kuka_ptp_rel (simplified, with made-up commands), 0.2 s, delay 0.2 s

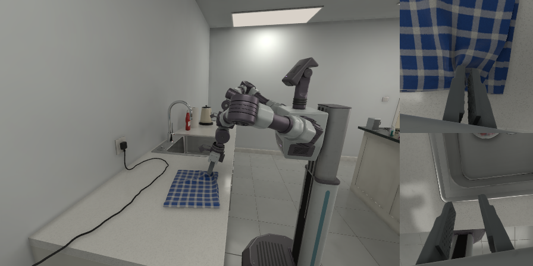R joints 127 35 -113 119 -70 12 -14, 499 -170 1041, 25 5 -97, 13 -99 -2, 36. L joints 115 37 -118 123 -66 -5 -10, 496 194 939, 27 -2 -96, -5 -100 0, 7. Torso joints 692. Camera 367 1038 1387, 20 -94 -26, -98 -21 1

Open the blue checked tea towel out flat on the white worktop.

R: PTP_REL {A1 -0.03, A2 -0.04, A3 -0.01, A4 -0.08, A5 0.01, A6 0.00, A7 -0.04}
L: PTP_REL {A1 -0.31, A2 0.30, A3 -0.02, A4 -3.72, A5 0.31, A6 1.21, A7 -3.71}
L: GRIP(4.0)
